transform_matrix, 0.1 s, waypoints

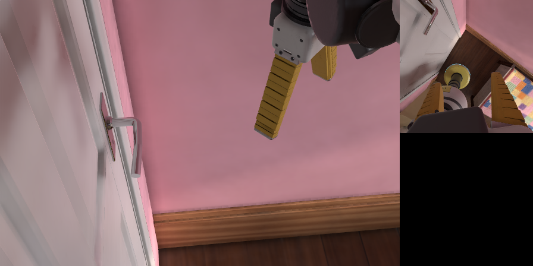R 328 -227 1190, 0 0 -100, 0 -100 0, 111. Camera 102 226 1751, 41 -46 -78, -76 -64 -2
matrix: 1.000 0.000 0.000 0.328 0.000 -1.000 0.000 -0.227 0.000 0.000 -1.000 1.190; gripper: 0.111

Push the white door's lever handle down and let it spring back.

matrix: 1.000 0.000 0.000 0.328 0.000 -1.000 0.000 -0.227 0.000 0.000 -1.000 1.164
